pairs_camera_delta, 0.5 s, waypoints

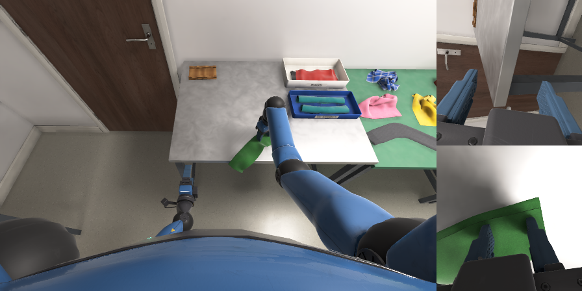R 224 -48 966, 0 49 87, 85 -45 26, 44. L -130 129 872, -1 -67 74, 0 74 67, 80. Base. Head 0 60. Camera 830, 0 -50 -87

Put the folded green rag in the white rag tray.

R: position x=+30 y=+13 z=-7 rotation rx=-0.1 ry=+3.5 rz=+6.1 grip=+1 | L: position x=+1 y=+0 z=-1 | base forward=+1 left=+0 turn_left=+0.0 | head pan=-0.3 tilt=-0.1
